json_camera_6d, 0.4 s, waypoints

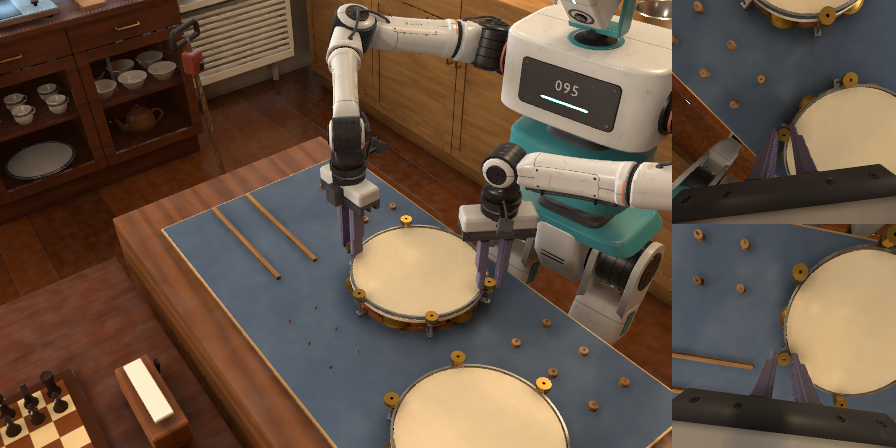R 32 41 1358, 5 78 62, 59 48 -65, 23. L 289 106 1254, 4 78 62, -100 6 0, 23. Base. Camera 953, -5 -78 -62
{"right": {"position": [0.032, 0.041, 1.358], "rotation": [0.807, -0.395, 0.438, 0.588, 0.479, -0.651], "gripper": 0.023}, "left": {"position": [0.289, 0.106, 1.254], "rotation": [0.037, 0.623, -0.782, -0.998, 0.057, -0.001], "gripper": 0.023}, "base": [0.000, 0.000, 0.000]}

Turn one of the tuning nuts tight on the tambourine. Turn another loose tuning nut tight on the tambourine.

{"right": {"position": [0.033, 0.040, 1.358], "rotation": [0.963, 0.126, -0.239, -0.265, 0.611, -0.746], "gripper": 0.019}, "left": {"position": [0.290, 0.106, 1.253], "rotation": [-0.759, 0.435, -0.483, -0.649, -0.453, 0.611], "gripper": 0.019}, "base": [0.000, 0.000, 0.000]}
